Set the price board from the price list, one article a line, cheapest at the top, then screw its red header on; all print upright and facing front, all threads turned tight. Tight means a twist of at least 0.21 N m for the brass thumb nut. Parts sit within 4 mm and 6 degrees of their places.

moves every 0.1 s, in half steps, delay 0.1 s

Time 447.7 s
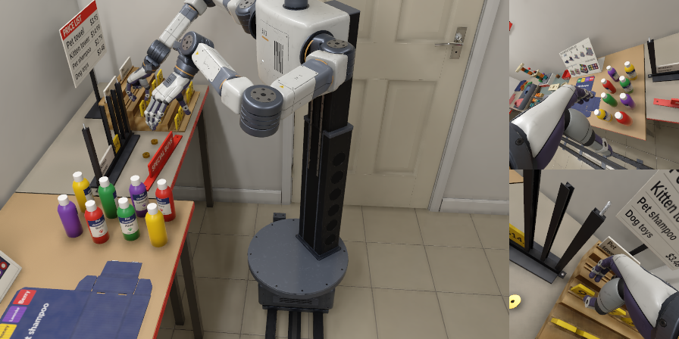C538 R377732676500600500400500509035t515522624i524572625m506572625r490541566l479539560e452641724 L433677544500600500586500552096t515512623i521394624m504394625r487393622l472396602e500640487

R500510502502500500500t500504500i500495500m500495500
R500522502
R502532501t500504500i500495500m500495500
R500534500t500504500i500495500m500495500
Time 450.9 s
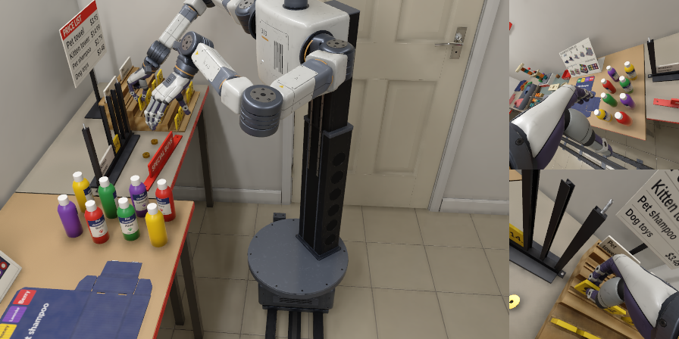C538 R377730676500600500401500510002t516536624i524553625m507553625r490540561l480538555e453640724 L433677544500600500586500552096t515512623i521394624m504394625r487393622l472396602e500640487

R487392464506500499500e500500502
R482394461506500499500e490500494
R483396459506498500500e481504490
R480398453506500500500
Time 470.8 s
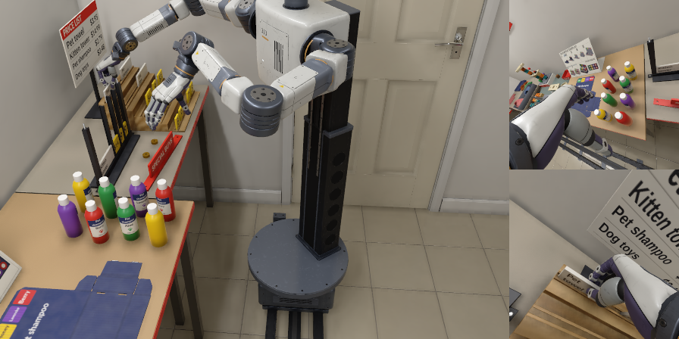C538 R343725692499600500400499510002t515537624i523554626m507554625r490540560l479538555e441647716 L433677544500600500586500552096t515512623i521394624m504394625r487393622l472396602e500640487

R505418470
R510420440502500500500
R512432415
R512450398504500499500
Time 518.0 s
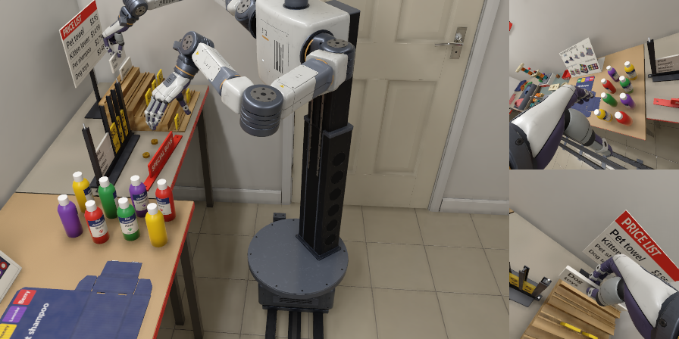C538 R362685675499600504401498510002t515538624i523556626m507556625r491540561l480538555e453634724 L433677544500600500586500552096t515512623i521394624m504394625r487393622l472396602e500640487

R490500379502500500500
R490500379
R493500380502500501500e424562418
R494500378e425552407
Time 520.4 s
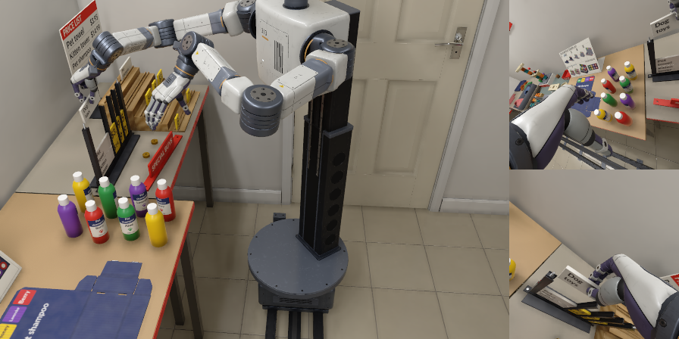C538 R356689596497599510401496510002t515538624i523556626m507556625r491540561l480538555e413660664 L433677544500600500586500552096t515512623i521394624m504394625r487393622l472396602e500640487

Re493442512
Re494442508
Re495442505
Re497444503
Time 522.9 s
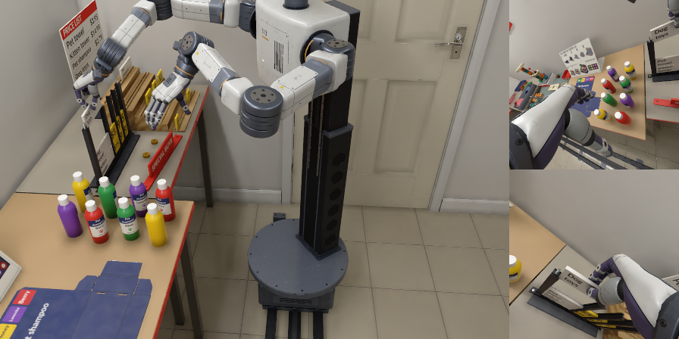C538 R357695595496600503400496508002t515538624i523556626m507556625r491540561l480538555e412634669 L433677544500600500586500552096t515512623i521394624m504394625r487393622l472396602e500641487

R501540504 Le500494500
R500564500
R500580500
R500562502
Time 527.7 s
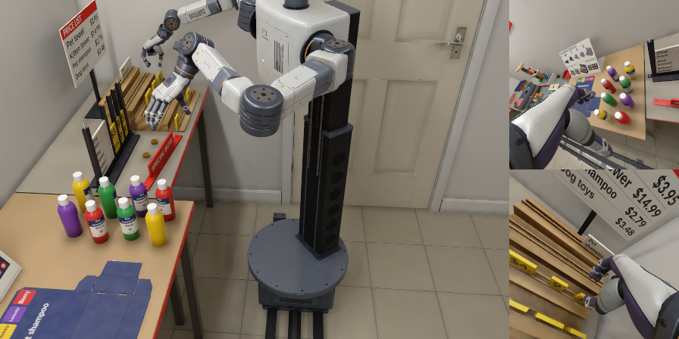C538 R383724740500600499400500509035t515522624i524572626m507572625r490540566l479539559e485650734 L433677544500600500586500552096t515512623i521394624m504394625r487393622l472396602e500640487

R504546534502500500500
hold
R500506502
hold
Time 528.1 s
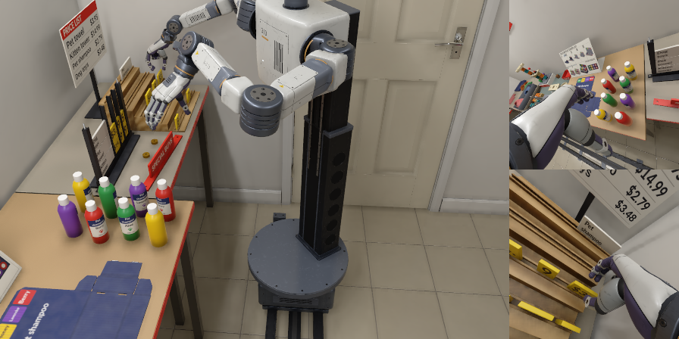C538 R384732747500600500400500510035t515522624i524572626m507572625r490540566l479539559e483653734 L433677544500600500586500552096t515512623i521394624m504394625r487393622l472396602e500640487

hold
R500510500t500505500i500494500m500495500
R498522499
R498532499i500494500m500495500
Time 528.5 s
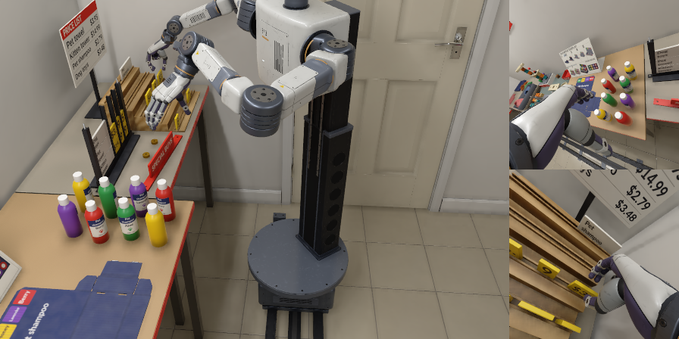C538 R384733747500600500400500510030t515524624i524569626m507569625r490540566l479539559e483653734 L433677544500600500586500552096t515512623i521394624m504394625r487393622l472396602e500640487

R500534500t500504500i500494500m500495500
R502530501t500504500i500494500m500495500
R500520500t500504500i500494500m500495500
R500510500t500504500i500494500m500494500
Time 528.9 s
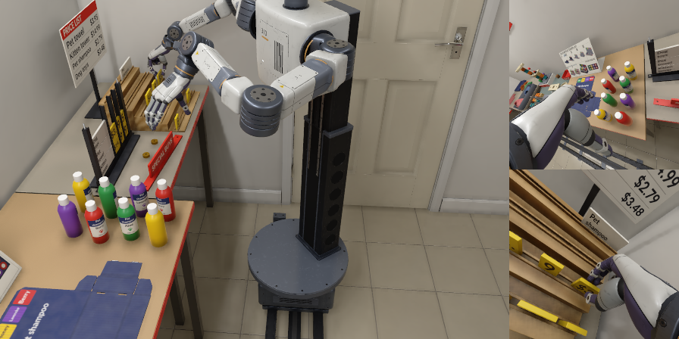C538 R384739747500600500400500510018t515529624i524562626m507563625r490540566l479539559e481654733 L433677544500600500586500552096t515512623i521394624m504394625r487393622l472396602e500640487

Rt500504500i500494500m500494500
Rt500504500i499494500m500494500
Rt500504500i499493500m500494500
Rt500504500m500494499
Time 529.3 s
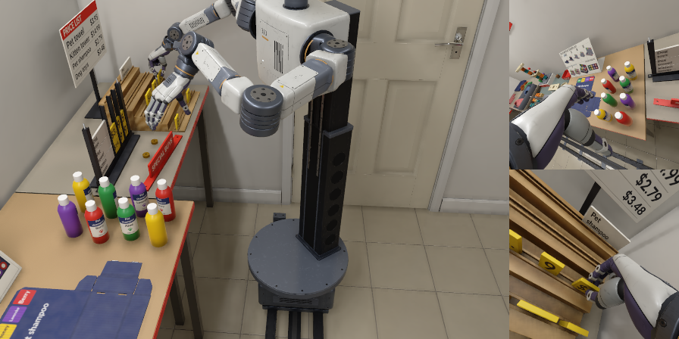C538 R384740747500600500400500510007t515534624i524555626m507556626r490540566l479539559e480655733 L433677544500600500586500552096t515512623i521394624m504394625r487393622l472396602e500640487

Rt500505498i499496498m499498498
Rt501514495i498493497m499496497r500500498l500501498
R500502500t502523491i498491495m499493495r500500497l501500497
Rt503524490i498491495m499492496r500500497l501500497
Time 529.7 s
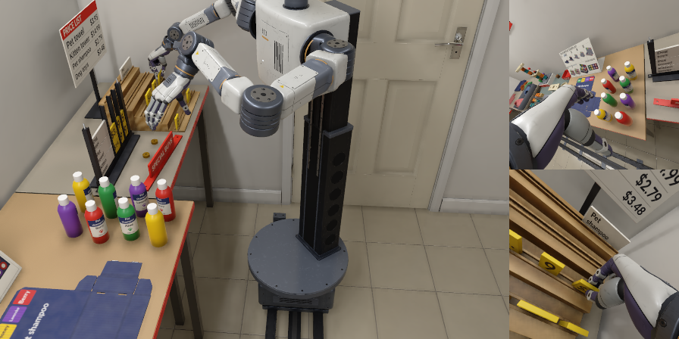C538 R384740747500600500400500510004t515534624i523552626m506553624r490540565l479539558e480655733 L433677544500600500586500552096t515512623i521394624m504394625r487393622l472396602e500640487

Rt503524490i497488494m499491496r500500497l501500497
Rt502523491r500500497
Rt502522492i497486495l501499498
hold
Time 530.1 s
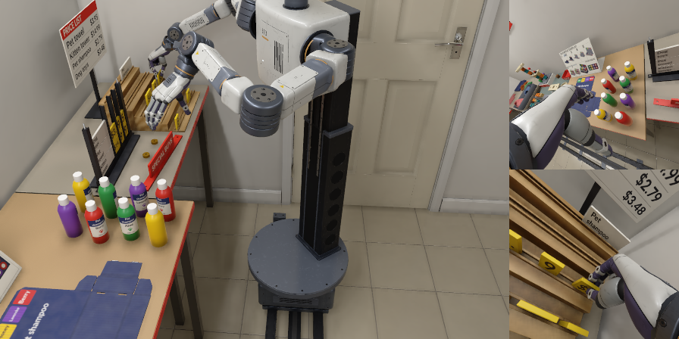C538 R384740747500600500400500510003t515536624i524553626m506554625r490540561l479539555e480655733 L433677544500600500586500552096t515512623i521394624m504394625r487393622l472396602e500640487

hold
Ri496489495
hold
hold
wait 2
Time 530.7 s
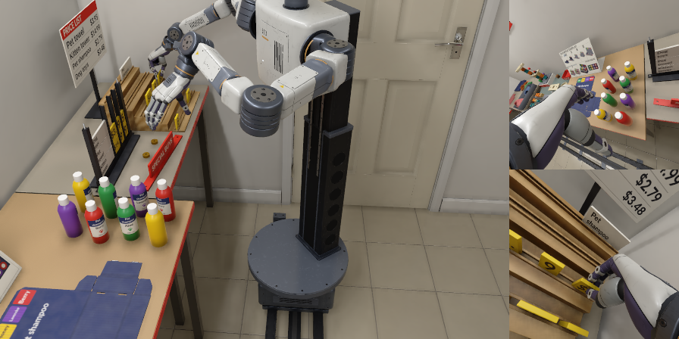C538 R384740747500600500400500510003t515536624i525553626m506553625r490540560l480538554e480655733 L433677544500600500586500552096t515512623i521394624m504394625r487393622l472396602e500640487

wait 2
R500468500
R499436496
R496412474e525470508
R491410447e524472506
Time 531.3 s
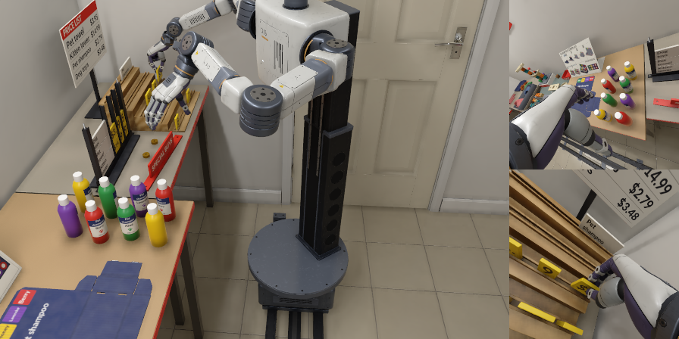C538 R384732746500600500400500510003t515536624i525553626m506553625r490540560l480538554e482652734 L433677544500600500586500552096t515512623i521394624m504394625r487393622l472396602e500640487

R483422418502500501500e509478504
R479434400e500480502
R478444394504500499500e485486500
R477444392e477490498
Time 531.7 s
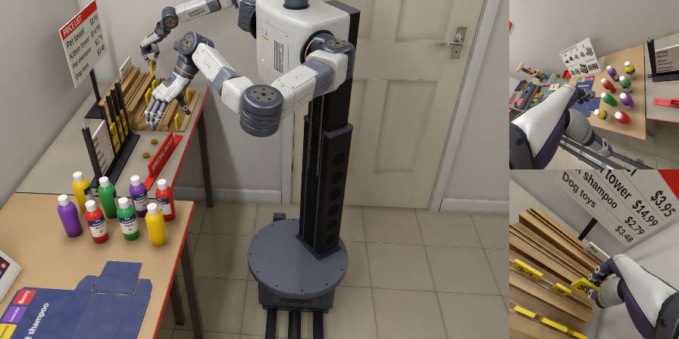C538 R381717730499600502400499510003t515536624i525553626m506553625r490540560l480538554e485648735 L433677544500600500586500552096t515512623i521394624m504394625r487393622l472396602e500640487

R477444390502500500500e468492496
R479444392502500501500e461494493
R479446392e454496491
R477446392502500501500e445496487
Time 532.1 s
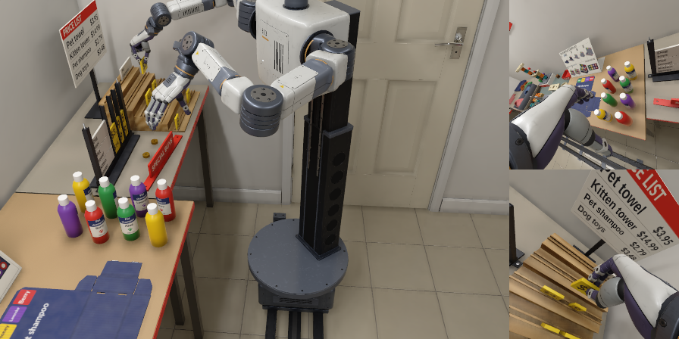C538 R376706708499600504401499510002t515536624i525553626m506553625r490540560l480538554e479646734 L433677544500600500586500552096t515512623i521394624m504394625r487393622l472396602e500640487

R477446392504500499500e436494483
R479444390
R479444390504500499500
R479444390
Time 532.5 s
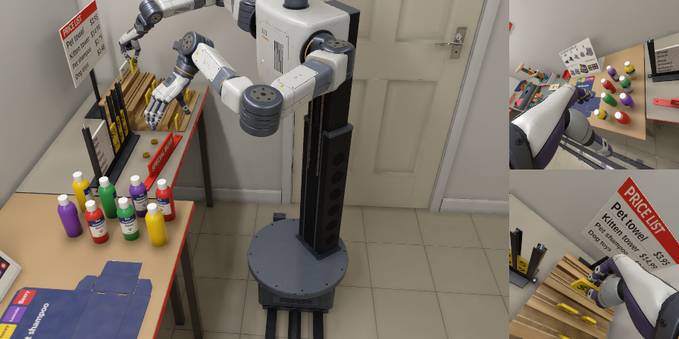C538 R372695687499600506401499510002t515536624i525553626m506553625r490540560l480538554e467645731 L433677544500600500586500552096t515512623i521394624m504394625r487393622l472396602e500640487

R479448390502500501500
R479458390502500501500
R477478384504500499500
R474496381504500499500
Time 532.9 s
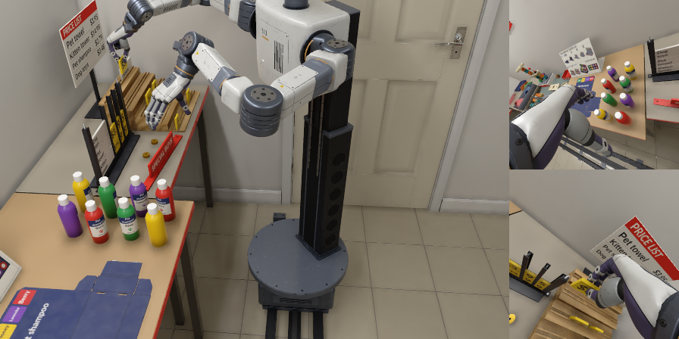C538 R368685665498600509401497510002t515536624i525553626m506553625r490540560l480538554e451641723 L433677544500600500586500552096t515512623i521394624m504394625r487393622l472396602e500640487

R474510379
R476514380504498501500e417478418
R478516380e419480409
R477512384504500501500
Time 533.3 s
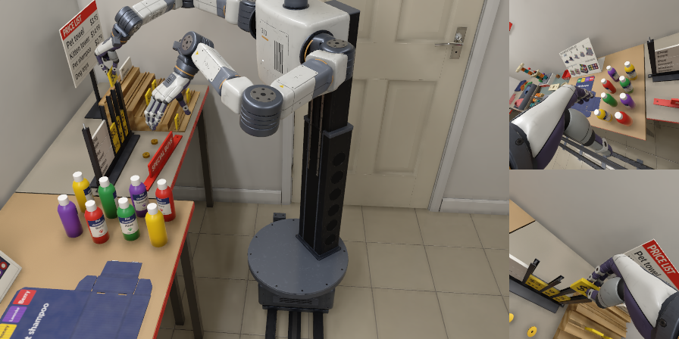C538 R363687641499599511400498510002t515536624i525553626m506554625r490540560l480538554e433637708 L433677544500600500586500552096t515512623i521394624m504394625r487393622l472396602e500640487

R481516400
R484516421
R491510457
hold
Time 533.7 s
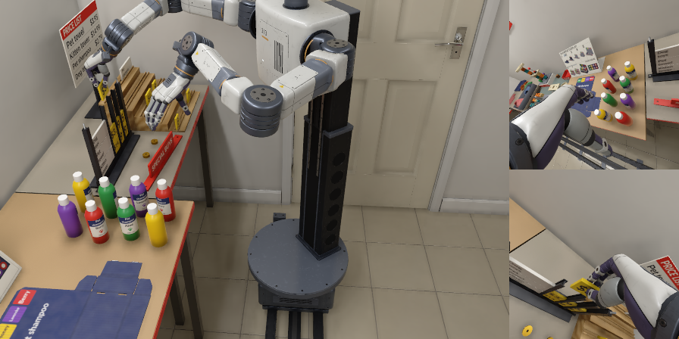C538 R359690623499599513401497510002t515536624i525553626m506554625r490540560l480538554e421635691 L433677543500600500586500552096t515512623i521394624m504394625r487393622l472396602e500640487

R500498502500500502500
hold
hold
R500504498505502503500
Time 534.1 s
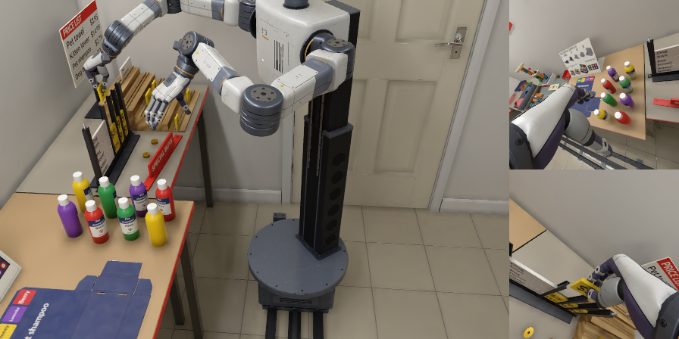C538 R359690622498599513401497510002t515536624i525553626m506554625r490540560l480538554e420636689 L433677544500600500586500552096t515512623i521394624m504394625r487393622l472396602e500640487

R497508497509506504500
R499512496509504504500
R500514498
R500514500
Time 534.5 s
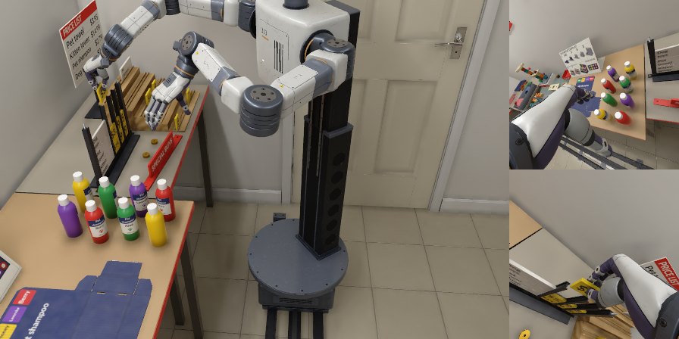C538 R359691622496598518401494512002t515536624i525553626m506554625r490540560l480538554e418636687 L433677544500600500586500552096t515512623i521394624m504394625r487393622l472396602e500640487

R500512498
R499508496
R500506492498500500500
R501504498492500500500
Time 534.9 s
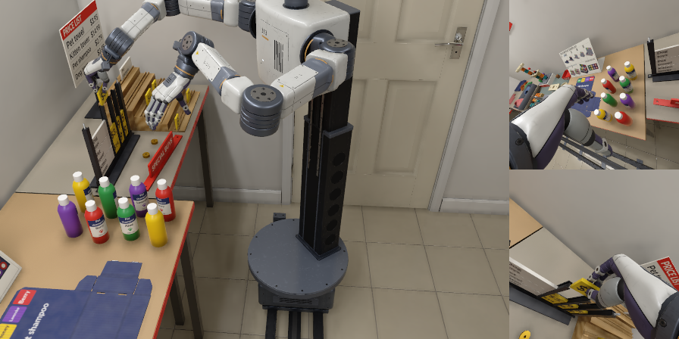C538 R359694621496598518401494512002t515536624i525553626m506554625r490540560l480538554e418637686 L433677544500600500586500552096t515512623i521394624m504394625r487393622l472396602e500640487

R501504506484500500500
R501506512480500501500
R501512514482500502500
R500526510488500503500
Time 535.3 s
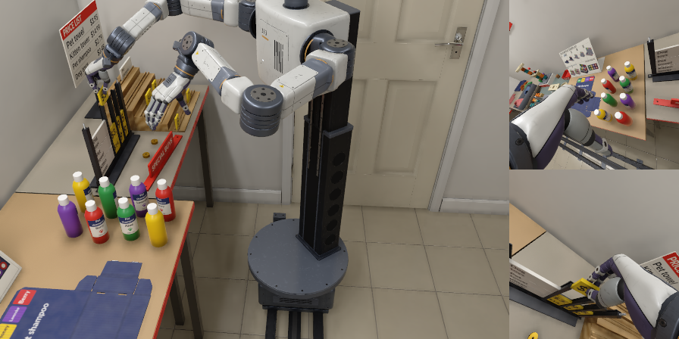C538 R359695622496600508401495513002t514536624i525553626m506554625r490540560l480538554e420638690 L433677544500600500586500552096t515512623i521394624m504394625r487393622l472396602e500640487

R501544504
R500568500e495512495
R500582500
R500560502
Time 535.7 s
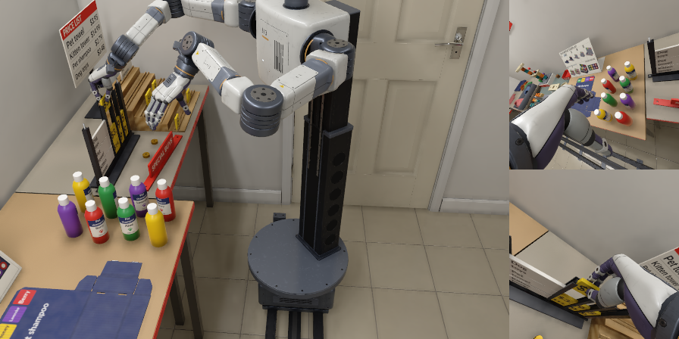C538 R359705623495600505401494513002t514536624i525553626m506554625r490540560l480538554e421640692 L433677544500600500586500552096t515512623i521394624m504394625r487393622l472396602e500640487

R500526502
hold
hold
R500500500
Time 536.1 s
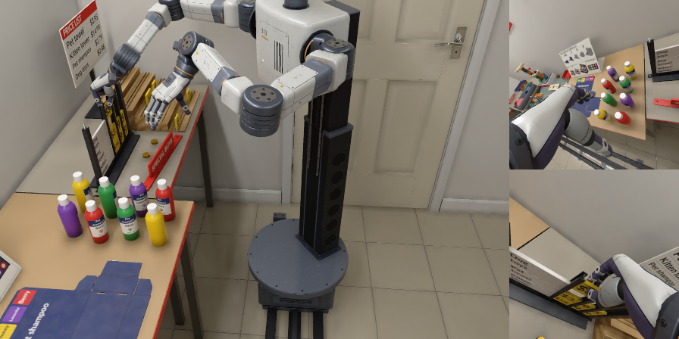C538 R359711623494600504401494513002t515536624i525553626m506554625r490540560l480538554e420642691 L433677544500600500586500552096t515512623i521394624m504394625r487393622l472396602e500640487

Rt501511497i498494498m500495498l500499500
Rt500499500i500499500m500499500l500500501
Rt500498500i500502500m500502500l500501500
Rt500497500i500505500m500504500l500501500
Rt500491499i501516500m500512499r500500502l500500501
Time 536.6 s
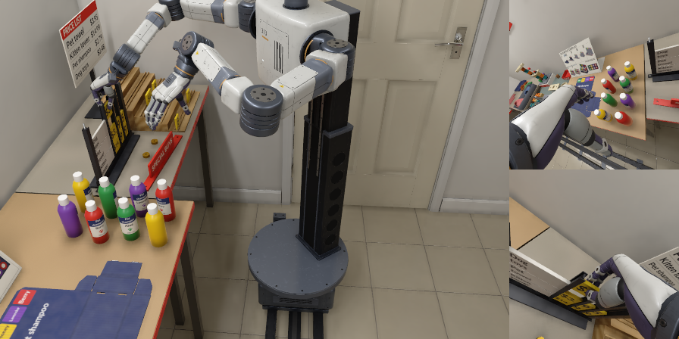C538 R359711623494600504401494513007t514533624i525554626m506555626r490540560l479539554e420642691 L433677544500600500586500552096t515512623i521394624m504394625r487393622l472396602e500640487

Rt500486500i500516499m500516500l500500502
Rt500491500i499513499
Rr500500502l500500502
Rt501500500i499502500r500500502
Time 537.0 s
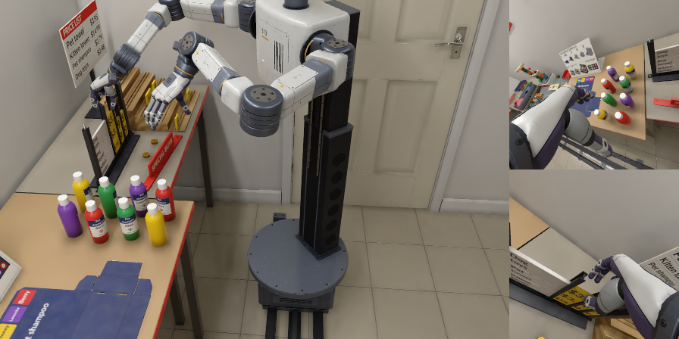C538 R359711623494600504401494513034t514522624i524571625m506571625r490540562l479539556e420642691 L433677544500600500586500552096t515512623i521394624m504394625r487393622l472396602e500640487

Rr500500502l500500502
R500484500r500500502
R500454502r500500502l501500502
R507432521m501500500
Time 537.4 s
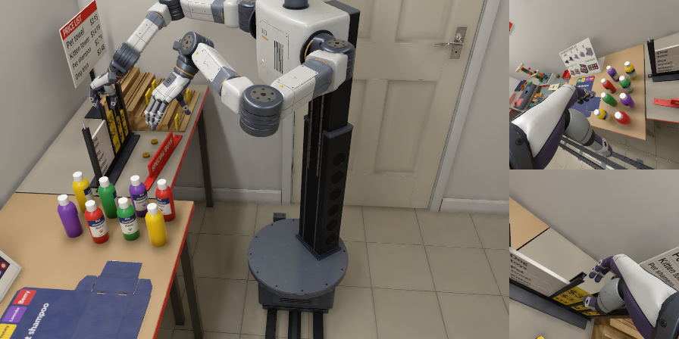C538 R359709623494600505401494513035t515522624i524572625m506572625r490540565l478539558e421642691 L433677544500600500586500552096t515512623i521394624m504394625r487393622l472396602e500640487

R519428551500500498500
R529444581
R534460603
R536478611500500498500
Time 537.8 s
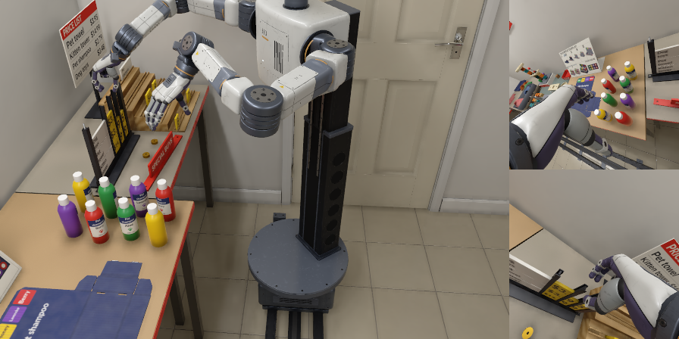C538 R363696634495600504401494513035t515522624i524572625m507572625r490540566l479538559e426639701 L433677543500600500586500552096t515512623i521394624m504394625r487393622l472396602e500640487

R538486612498498499500
R538492610
R538496612500498498500
R537510608
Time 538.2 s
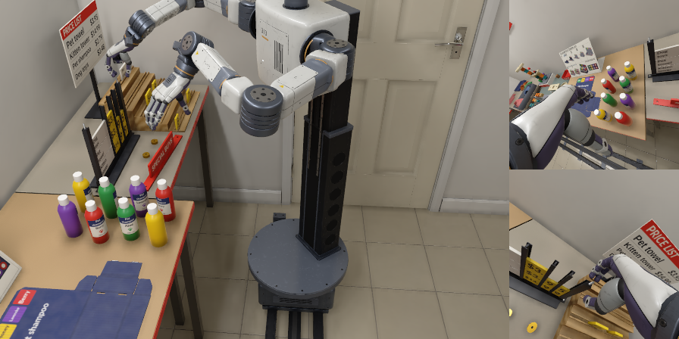C538 R370694656496600503401495512035t515522624i524572625m507572625r490540566l479538559e444640718 L433677544500600500586500552096t515512623i521394624m504394625r487393622l472396602e500640487

R536526604500500498500e595514548
R534542603500500498500e591518541
R534548601e589514535
R534552603500500498500
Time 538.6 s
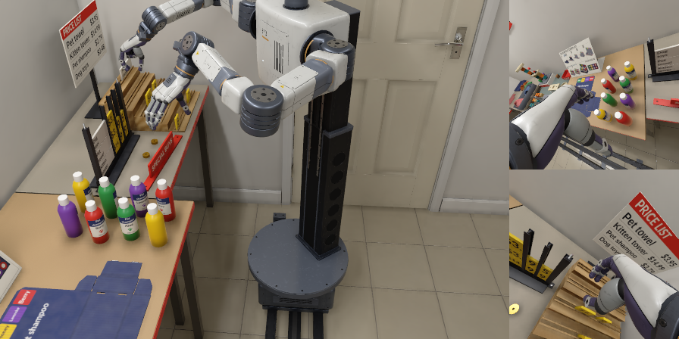C538 R377699677497600503401497511035t515522624i524572625m507572625r490540566l479538559e462643729 L433677544500600500586500552096t515512623i521394624m504394625r487393622l472396602e500640487

R535550600498500499500
R535550600
R534550601500498498500
R534550601e562498509
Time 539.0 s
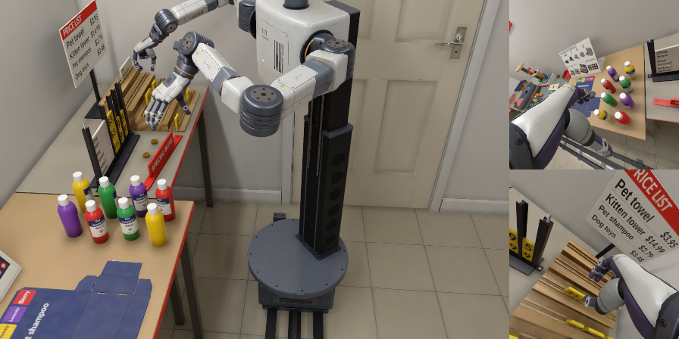C538 R384709697498600502401498511035t515522624i524572625m507572625r490540566l479538559e479643734 L433677544500600500586500552096t515512623i521394624m504394625r487393622l472396602e500640487

R534550601e555496507
R534550603498500500500e549494504
R535548600e535492501
R535548600500500498500e527490501
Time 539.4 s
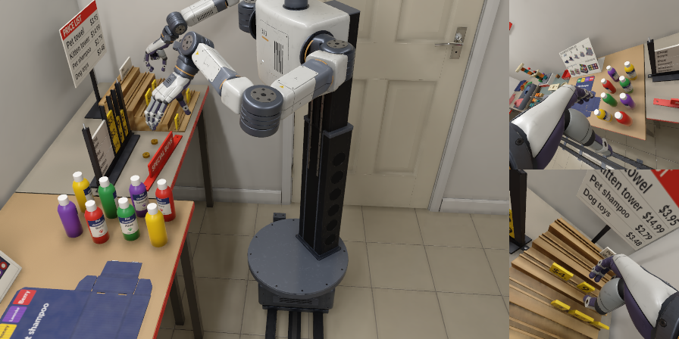C538 R391719717499600501401498510035t515522624i524572625m507572625r490540566l479538559e490642735 L433677544500600500586500552096t515512623i521394624m504394625r487393622l472396602e500640487

R535550600500500498500e517488502
R534552603e506488499
R534550601e502500500
R527552584e502522500
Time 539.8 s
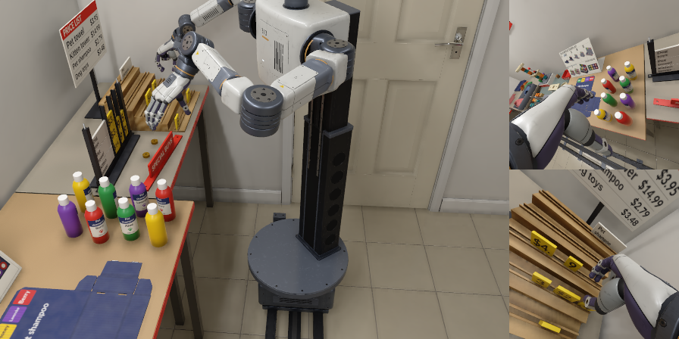C538 R398729737499600500401499510035t515522624i524572625m507572625r490540566l479538559e494640736 L433677544500600500586500552096t515512623i521394624m504394625r487393622l472396602e500640487

R518556557500498498500e498534499
R510546531
R503524512
hold
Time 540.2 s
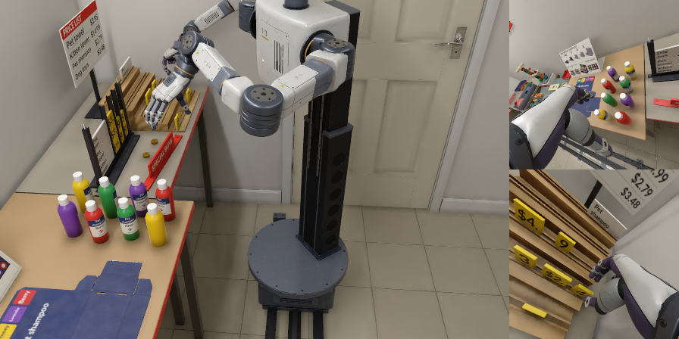C538 R402739748500600500400500509035t515522624i524572625m507572625r490540566l479538559e493645735 L433676544500600500586500552096t515512623i521394624m504394625r487393622l472396602e500640487

R500500498
hold
R500502500t500505500i500496500m500495500
R500512500500502502500
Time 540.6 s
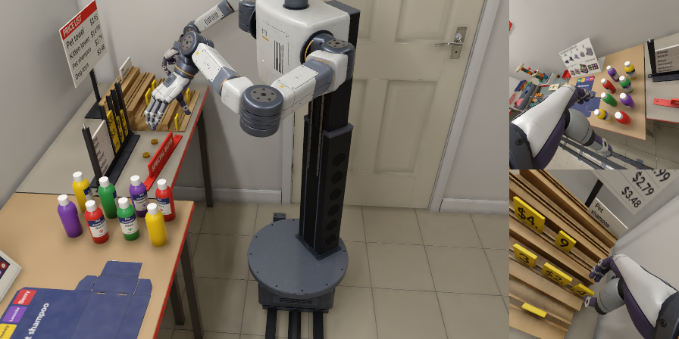C538 R402739748500600500400500509035t515522624i524572625m507572625r490540566l479538559e493646735 L433677544500600500586500552096t515512623i521394624m504394625r487393622l472396602e500640487

R500522500i500496500m500494500
R500530500t500504500i500496500m500494500
R500534500t500504500i500496500m500494500
R500530500t500504500i500496500m500494500
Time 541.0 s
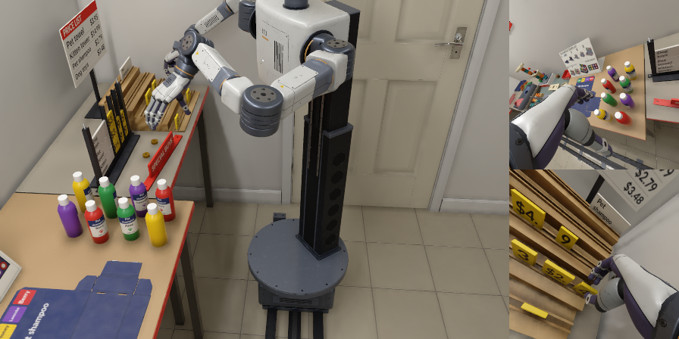C538 R402744748500600500401500510022t515528624i524566625m507564626r490540566l479538559e492647735 L433677544500600500586500552096t515512623i521394624m504394625r487393622l472396602e500640487

R500522500t500504500i500496500m500494500
R500512500t500504500i500496500m500494500
Rt500504500i500495500m500494500
R500500500t499504500i500495500m500494500
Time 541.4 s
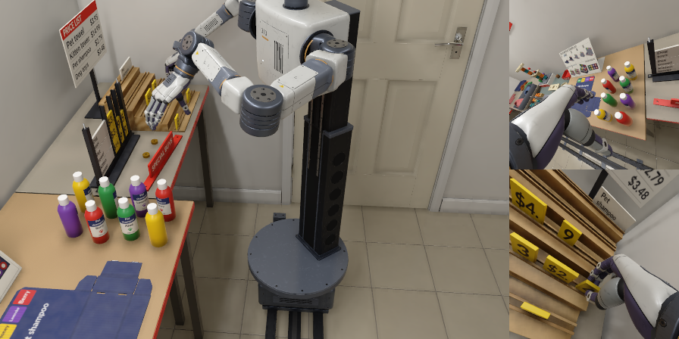C538 R402748748499600500401499510011t516533624i524561625m507556626r490540566l479538559e490650735 L433677544500600500586500552096t515512623i521394624m504394625r487393622l472396602e500640487

Rt499504500i500495500
Rt500499500i500495500m499499499
Ri500495500
Ri500495500
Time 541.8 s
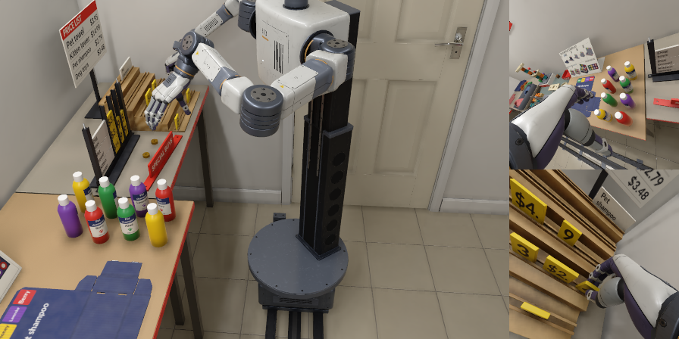C538 R402747748499600500401499510007t515533625i524555626m506554626r490540566l479538559e490650735 L433677544500600500586500552096t515512623i521394624m504394625r487393622l472396602e500640487

Rt500508498i499498499m500496499l500501500
Rt501518495i499496498m500492497r500501498l500501498
Rt502525491i498493496m499489494r500500497l500500497
Rt502524491i498490495m499488493l501500497
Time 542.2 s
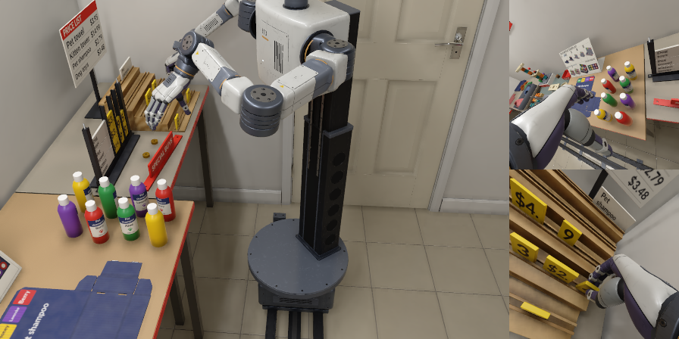C538 R402748748499600500401499510003t515535624i524554625m507553626r490540565l479539558e490650735 L433677544500600500586500552096t515512623i521394624m504394625r487393622l472396602e500640487

Rm499487493l501499497
hold
hold
Rm497490495
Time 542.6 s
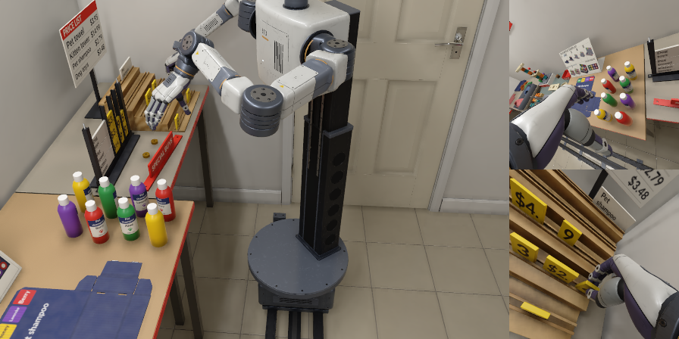C538 R402748748499600500401499510003t516535624i524553625m508553625r491540563l479538555e490650735 L433677544500600500586500552096t515512623i521394624m504394625r487393622l472396602e500640487

hold
Ri497491496
hold
hold
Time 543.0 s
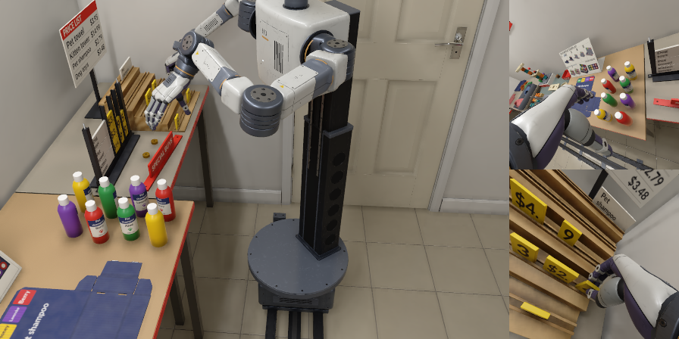C538 R402747748499600500401499510003t515536624i523554625m506553626r491540563l479538555e490650735 L433677544500600500586500552096t515512623i521394624m504394625r487393622l472396602e500640487

hold
hold
R500470500
R500436498
R495408487
